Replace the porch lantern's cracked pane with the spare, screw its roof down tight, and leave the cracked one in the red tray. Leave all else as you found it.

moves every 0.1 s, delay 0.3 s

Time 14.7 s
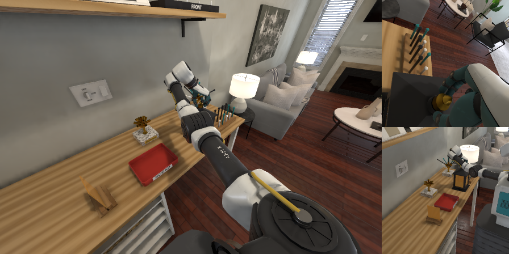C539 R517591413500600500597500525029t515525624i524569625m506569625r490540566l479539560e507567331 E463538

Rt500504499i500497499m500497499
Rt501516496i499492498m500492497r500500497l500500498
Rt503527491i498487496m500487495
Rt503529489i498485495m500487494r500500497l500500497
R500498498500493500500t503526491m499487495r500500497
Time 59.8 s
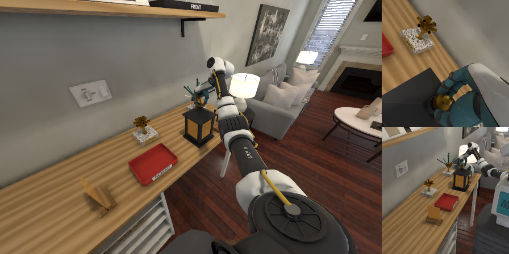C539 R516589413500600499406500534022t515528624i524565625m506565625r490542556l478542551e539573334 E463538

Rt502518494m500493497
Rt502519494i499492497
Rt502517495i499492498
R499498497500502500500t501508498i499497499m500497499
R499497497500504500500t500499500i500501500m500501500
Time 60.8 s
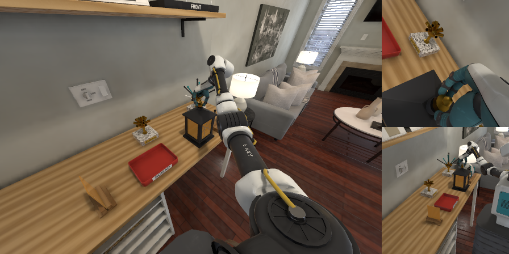C539 R516589413500600500405500531026t514525624i524566625m506566625r490543556l478542551e538571334 E463538

R499498498500554500500t501499500i500501500r500497504
R499498498500557500500r500498506l501498506
R499498498500557500500i500501500
R499499498500558500500l500500503
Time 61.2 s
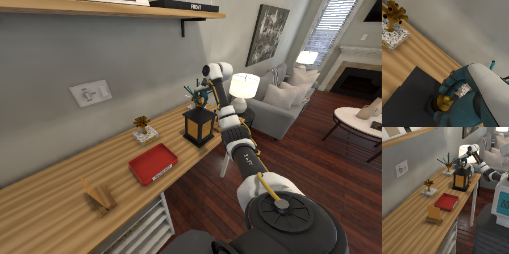C539 R516589413500600500435500576031t514524624i524569625m506569625r490543557l478541552e543584330 E463538

R499499498500558499500r500500502l500500502
R499498498499558499500r500500502
R499498498499555499500r500500502
R500498498499551499500r500500502l501500501
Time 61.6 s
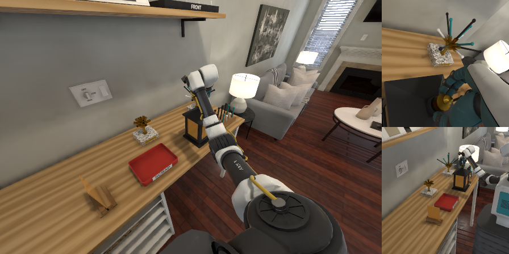C539 R516589413499600500519500598033t515523624i524570625m506570625r490541563l478540557e525590328 E463538

R500498498500544499500
R500497497500528499500
R500497497500512499500
hold
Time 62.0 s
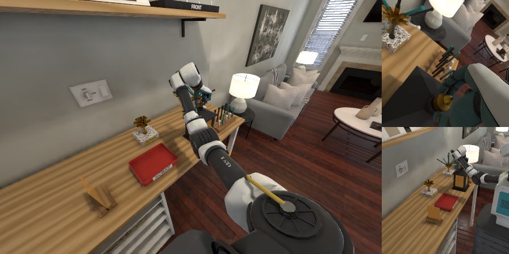C539 R516590413499600500575501566033t515523624i524571625m506570625r490540565l478539559e513582329 E463538

hold
hold
Rt500504500i500496500m500496500
hold
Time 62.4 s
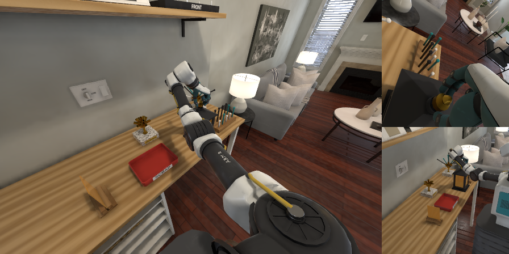C539 R517589412500600500589500545033t515523624i524571625m506570625r490540566l479539559e509575330 E463538

Ri500496500m500496500
Rt500503500i500499500m500497500
Rt500500501i500501500m501500500
Rt501505499i500497499m500498499
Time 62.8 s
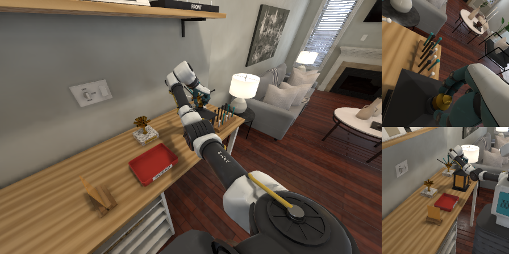C539 R516589413500600500589500545026t515526624i524568625m506567625r490540566l479539559e509575330 E463538

Rt501513497i499493499m500494498r500500497l500500497
Rt502519494i499490498m500491497
R499498498500490500500r500500497
R500498499500473500500t502519494i499489497m500490496r500500497l501501498
R500498499500459501500t502518495m499490497l501501498
R500498499500450501500r500500497l501501498
R499499499500444500500i498490497r500501497l500500498
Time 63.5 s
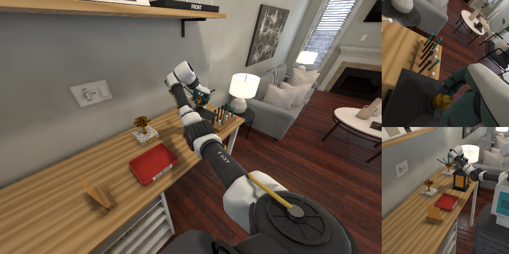C539 R516589412500600500585500553022t515529624i524566625m506566625r490540562l479539556e511580329 E463538

R499499498501442500500
R499498498500441500500m500492497r500501497l500500498
R498498498500441500500
R498498498500442501500
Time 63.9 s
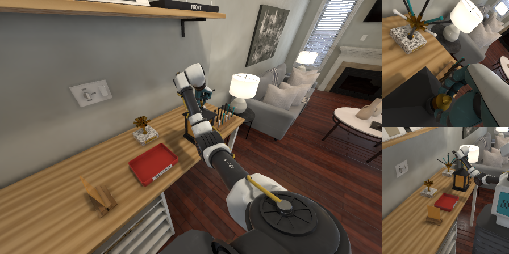C539 R516589413500600500531500595022t515528624i524566625m505564625r490541559l479540554e526590328 E463538

R498498497500443501500t502519494r500501499l500501499
R498497497500445501500
R498496497500452501500
R498496497499462501500
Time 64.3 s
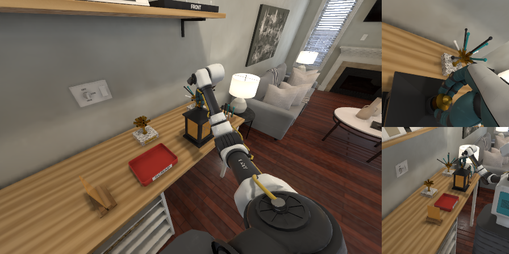C539 R516589413501600500461500592022t515528624i524566625m505564625r490541557l479540552e539588329 E463538

R499495497500467500500
R499495497500472500500
R499496497500483500500
R499497496
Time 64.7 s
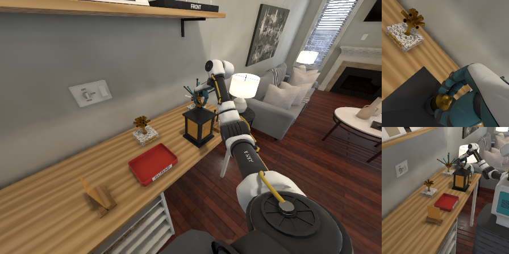C539 R516589413500600500413500549022t514528624i524566625m505564625r490542556l478541551e541577333 E463538

hold
hold
R499487497
R498478496
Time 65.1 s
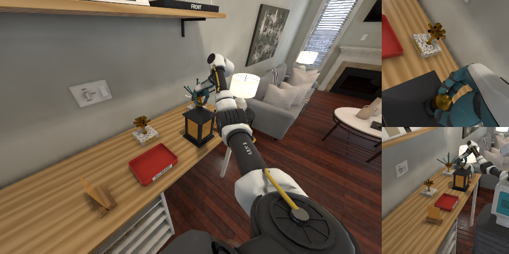C539 R516588413500600500403500524022t514528624i524566625m505564625r490542556l478541551e536566335 E463538

R492482490500501500500
R485497482499502499500
R477512475498502498500t504518495i498488497m500497499r499501499
R472519470498503498500
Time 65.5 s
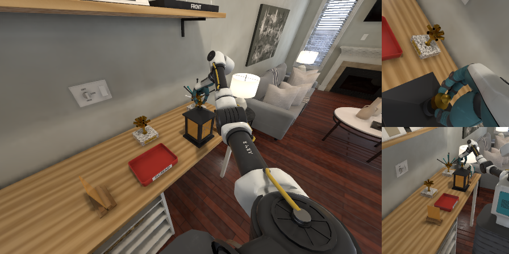C539 R516584412500600500403500524020t514529624i524566625m505562624r490542556l478541551e535564335 E463538

R468525466499504498500t504515496i498486497m500496499
R468529465499504499500t503508498i498488497m500499500
R471534466500505500500t503504499i499490498m501501501
R475538467502506501500t502502500i499491498m501504502
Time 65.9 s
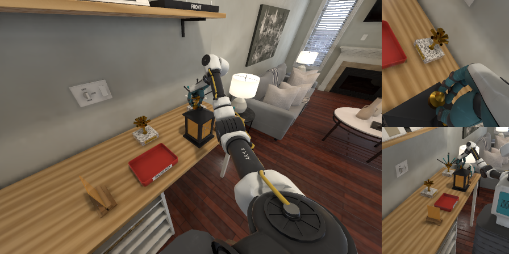C539 R506589403503600498404503528015t514533623i524568626m505558623r490543556l478542551e538582331 E463538

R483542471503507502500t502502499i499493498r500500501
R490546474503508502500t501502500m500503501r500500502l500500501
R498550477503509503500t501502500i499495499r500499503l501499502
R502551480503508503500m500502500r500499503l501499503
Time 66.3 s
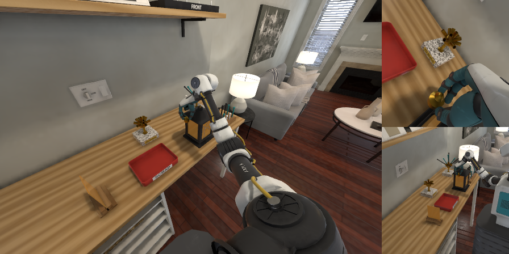C539 R496602392503600499406503534017t515531624i524567626m506558624r490543556l478542551e541596325 E463538

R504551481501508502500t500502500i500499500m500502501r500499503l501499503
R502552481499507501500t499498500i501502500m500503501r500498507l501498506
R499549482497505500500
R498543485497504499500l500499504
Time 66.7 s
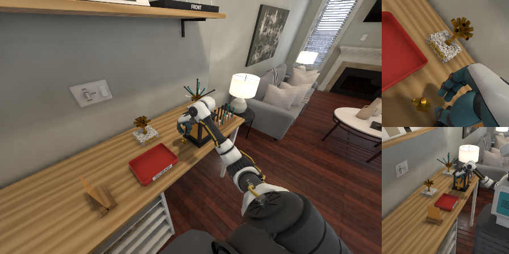C539 R494624382500600503411498546015t516531624i523562625m506562624r490542559l479540554e554613309 E463538

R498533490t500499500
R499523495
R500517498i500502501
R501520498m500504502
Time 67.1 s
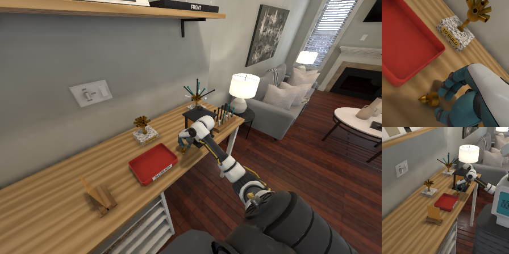C539 R494644376500600500415500552019t515529624i524564625m506564625r490540565l479539559e555620300 E463538

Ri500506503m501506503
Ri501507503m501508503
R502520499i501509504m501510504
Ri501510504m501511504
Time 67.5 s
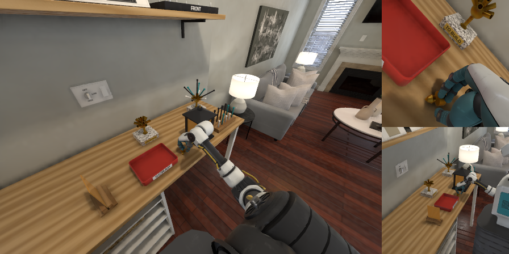C538 R493645377498600503415496552014t515529624i523559623m506559623r490540566l479539560e554621300 E463538

Ri502511504m501512504
Ri502512505m501513505
Ri502513505m501513505
R502520497i503514505m501513505
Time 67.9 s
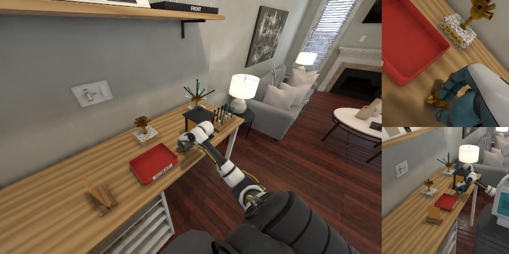C538 R493645378497600503415496552015t515529624i522559623m506559623r490540566l479539560e554621301 E463538

Ri503515504
Ri503515504m501512504
Ri503516504m500512504
Ri504516504
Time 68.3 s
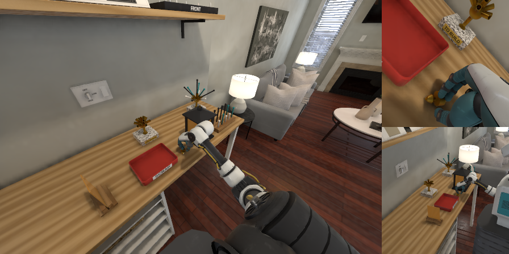C538 R493645378497600503415496552017t515529624i523560624m507563625r490540566l479539560e554621301 E463538

hold
Ri501502500m500508505
Ri498492498m501511507
R500512495i497489497
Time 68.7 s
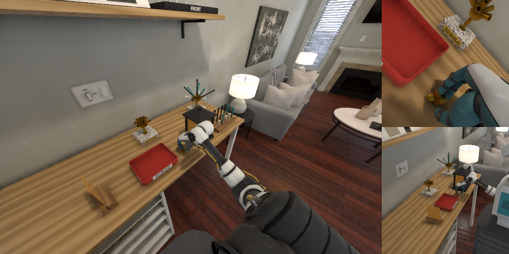C538 R493646378497600503415496553025t515529624i526576628m506563622r490540566l479539560e555621301 E463538

R500507495i498491498m501514508
R500501495i498489497m502515508
R500496496i498489497m502517508
R500490497i498488497m502516507
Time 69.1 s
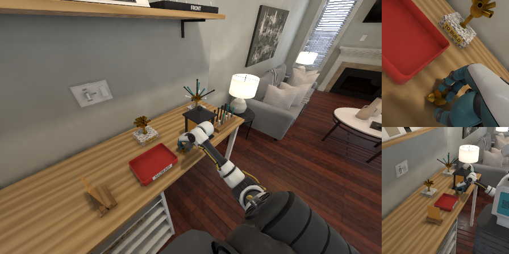C538 R493646377498600503415497553022t515529624i525572627m505561622r490540566l479539560e555621300 E463538

R499485498i498489498
R499481499i500499500
R499478500i501504501m499493497
R500480499m499488495
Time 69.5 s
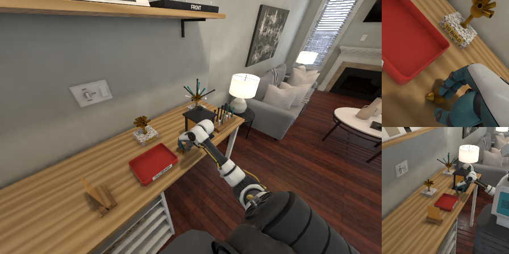C539 R494643375499600500415499553024t515529624i523561624m507574630r490540566l479539560e555619300 E463538

R500484499i500503501m499489495
R499490498
Rm500498499
Rm500499500
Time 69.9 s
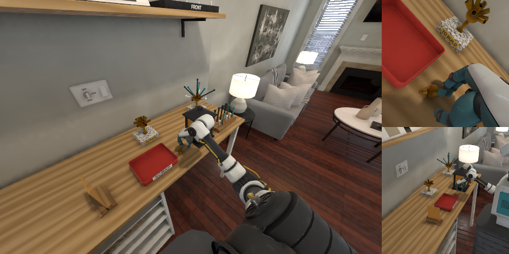C539 R494636375500600500415500553023t515529624i524563625m507570628r490540566l479539560e556618302 E463538

R500499499
hold
hold
hold
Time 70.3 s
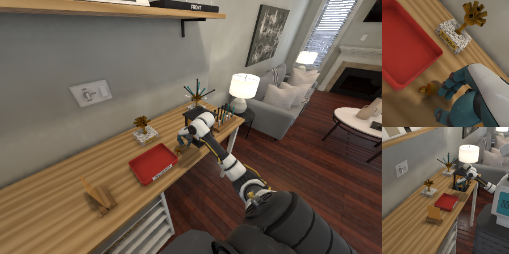C539 R494634375500600500415500552020t515529624i523564625m506565625r490540566l479539560e556617303 E463538

Rt500499500i500502500
Rt500492502i500511503m499494496
Rt500479502i498526502m499482478
Rt500466500i495533499m499481463
Rt501471498i495526497m502489461
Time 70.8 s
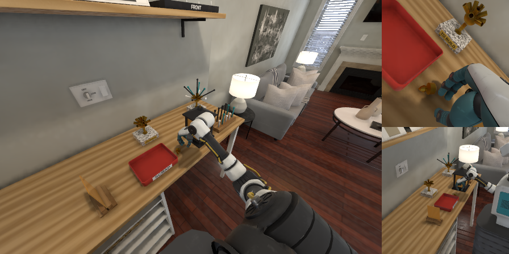C539 R494634375500600500415500552021t515528624i523566625m506564625r490540566l479539560e556617303 E463538

Rt500479496i494516496m502497476
Rm500498490
Rm500499494
Rm500500495
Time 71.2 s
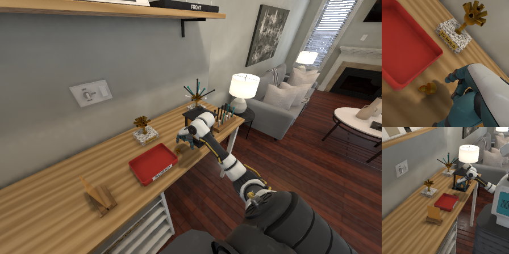C539 R494634375500600500415500552063t515495625i519601625m506544584r490540566l479539560e556617303 E463538

hold
hold
hold
hold
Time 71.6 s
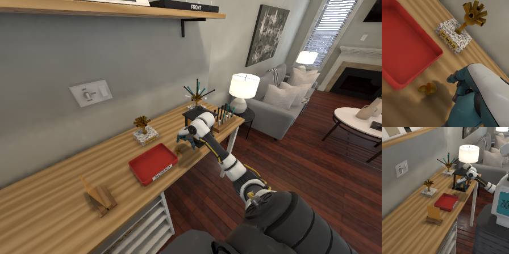C539 R494634375500600500415500552069t515488623i516602625m506544575r490540566l479539560e556617303 E463538

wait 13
R496500499505494500500t500514502i499492501
R491502500511488500500t500518502i499489501
R486505500516481500500t500516501i500491500
R483507499520477501500t500511500
R482507500521475503500t500512500i500495499
R483507500520476505500t500513500i500491499
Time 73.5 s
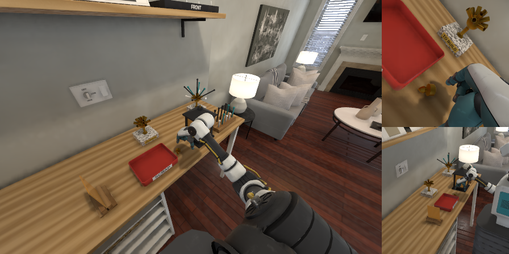C539 R492635376500600509410496543050t515502625i515591627m507544574r490540566l479539560e555619301 E463538

R487506501516480505500t500510500i500490500
R492504500512486505500t500502500i500489500
R496501500506492503500t500501500i500495500
Rt500502500i500495500
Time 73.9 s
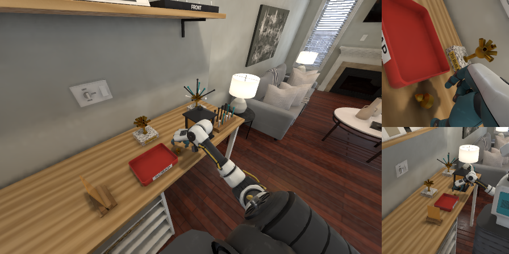C539 R485638377488593534402484508032t515517625i515583625m507544574r490540566l479539560e556621298 E463538

Rt500504499i500495499l500501499
Rt500502500i500498500l500501500
hold
Rt500499500l501500500
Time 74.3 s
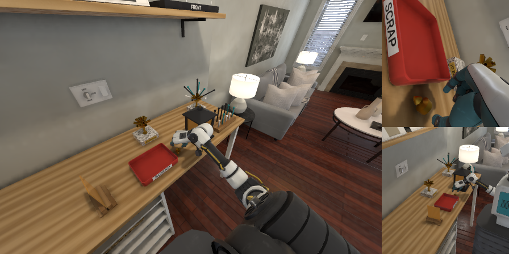C539 R483639378481590540402481497025t515519625i515575626m507544574r490540566l479539560e558620298 E463538

hold
R499498499
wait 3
R499507499501500500500
R499515499
R500519498
R500516498
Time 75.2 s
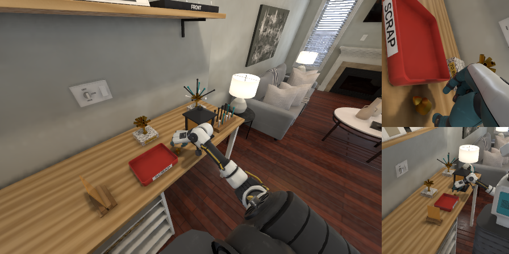C539 R483639378481590540402481497023t515520624i515574626m507544574r490540566l479539559e557621298 E463538

R500514499
R500513499
R499507499
R499502498
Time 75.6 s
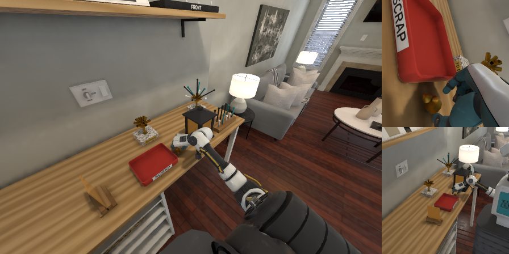C539 R483646378481590540402481497023t515520624i515574626m507544574r490540566l479539559e556622296 E463538

hold
hold
Rt500505500i500494500
hold
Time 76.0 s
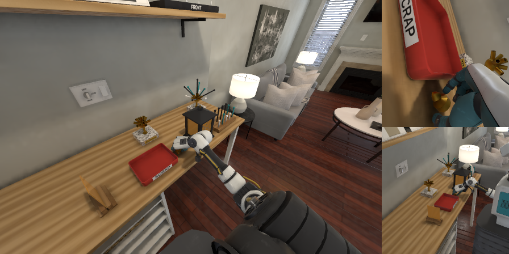C539 R483650378481590540402481497023t515520624i515574626m507544574r490540566l479539559e556623294 E463538

Ri500494500
Rt500504500i500495500
hold
Rt500499500i500498499
Rt501507498i501490497m500500499r500500499
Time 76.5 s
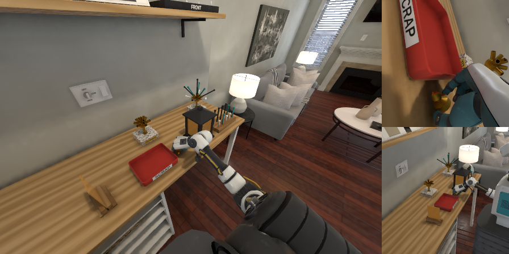C539 R483650378481590540402481497016t515525624i515568626m507543574r490540566l479539559e556623294 E463538

Rt502516496i503482495m500500497r500500497l500500497
Rt502523493i503478493
Rt502523493m500500497r500500497
Rt502524493m500500497r500500497l501501498
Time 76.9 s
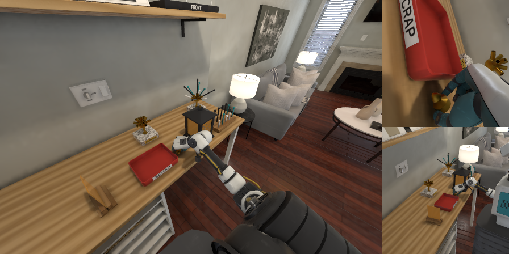C539 R483650378481590540402481497015t515525624i515566625m507544574r490540566l479539559e556623294 E463538

Rt502523493i504479492m500500497l501501498
R499491499m500500497r500500497l501501498
R499478499m500500497r500501497l500500498
R500471500498504500500
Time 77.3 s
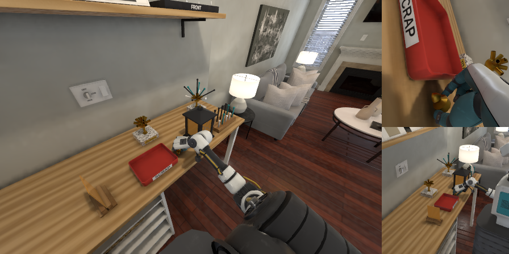C539 R483650378481590540402481497013t515526624i515564625m507544570r490540561l479540556e556623294 E463538

R501476499492510500500m500500497r500501498l500500498
R502484499487517500500
R502489499484522500500
R503492500482525502500m500501498r500501499l500501499
